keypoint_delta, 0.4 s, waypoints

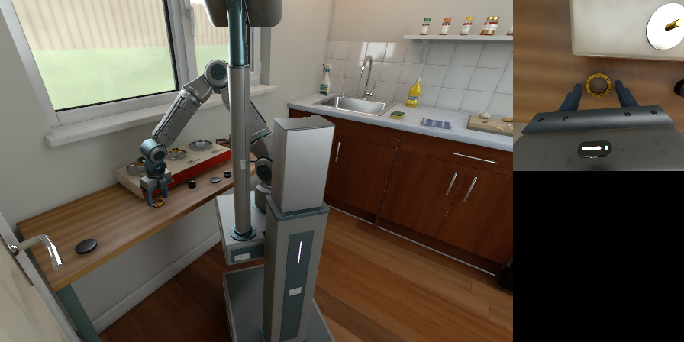R -395 579 816, -15 98 8, 52 1 85, 63. Base. Camera 605, 0 48 88, 100 0 0

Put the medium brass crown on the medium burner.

R500510500500500500500500500 B500500500
